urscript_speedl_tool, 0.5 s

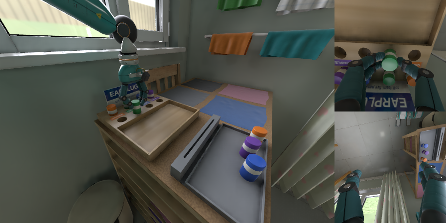R 418 -186 -60, 0 100 0, -70 0 72, 126, tips 0 -75 146, 12 74 147, -12 74 147. L -126 205 398, -1 100 0, -64 -1 -77, 26, tips 0 22 146, 12 -19 146, -12 -22 147. Base. Head 46 31. Camera 279, 0 52 85, 100 0 0

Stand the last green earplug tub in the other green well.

speedl(in_tool([0.000, 0.000, 0.000, 0.00, 0.00, 0.00]), a=5) # right
rq_move(0) # right
set_thumb([0.000, 0.000, 0.000]) # right
set_index([0.000, 0.000, 0.000]) # right
set_middle([0.000, 0.000, 0.000]) # right
speedl(in_tool([0.000, 0.000, 0.015, 0.00, 0.00, 0.00]), a=5) # left
rq_move(233) # left
set_thumb([0.000, 0.000, 0.000]) # left
set_index([0.000, 0.000, 0.000]) # left
set_middle([0.000, 0.000, 0.000]) # left
set_base([0.000, 0.000, 0.000])
set_head([0.00, 0.00])
